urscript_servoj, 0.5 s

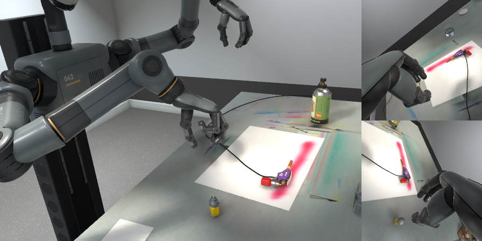R joints 57 54 -38 112 63 -76 16, 618 -107 197, 12 -8 -99, 75 66 3, 35, tips 17 21 124, 26 71 125, 6 72 125, -13 40 67. L joints 63 78 -22 113 83 -101 49, 544 271 356, -8 -5 -100, -100 -4 9, 27, tips 18 -25 123, 25 -66 124, 6 -70 124, -15 -71 121. Torso joints 520. Camera 937 -700 545, -50 77 -40, 86 50 -9
servoj([0.9907, 0.9461, -0.6668, 1.9487, 1.1058, -1.3256, 0.2834]) # right
rq_move(163) # right
set_thumb([0.017, 0.021, 0.124]) # right
set_index([0.026, 0.071, 0.125]) # right
set_middle([0.006, 0.072, 0.125]) # right
set_ring([-0.013, 0.040, 0.067]) # right
servoj([1.0984, 1.3614, -0.3762, 1.9804, 1.4534, -1.7573, 0.8582]) # left
rq_move(184) # left
set_thumb([0.018, -0.025, 0.123]) # left
set_index([0.025, -0.066, 0.124]) # left
set_middle([0.006, -0.070, 0.124]) # left
set_ring([-0.015, -0.071, 0.121]) # left
set_torso([0.520])

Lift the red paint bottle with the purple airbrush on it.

servoj([1.0654, 0.7636, -0.7780, 1.7049, 1.1880, -1.1896, -0.1533]) # right
rq_move(168) # right
set_thumb([0.017, 0.022, 0.124]) # right
set_middle([0.006, 0.071, 0.125]) # right
servoj([1.1240, 1.3240, -0.4086, 1.9466, 1.4600, -1.7842, 0.8871]) # left
rq_move(173) # left
set_thumb([0.017, -0.023, 0.124]) # left
set_index([0.025, -0.070, 0.125]) # left
set_middle([0.006, -0.070, 0.125]) # left
